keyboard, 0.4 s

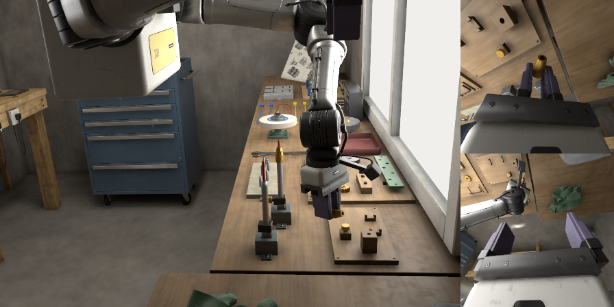R 178 67 771, 0 100 0, -10 0 -99, 94. L 172 435 861, 7 100 -4, -72 2 -70, 18. Camera 555, -2 33 94, 100 7 0

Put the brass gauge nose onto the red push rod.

L> a32 r67 s6 k13 e5 l16 x9
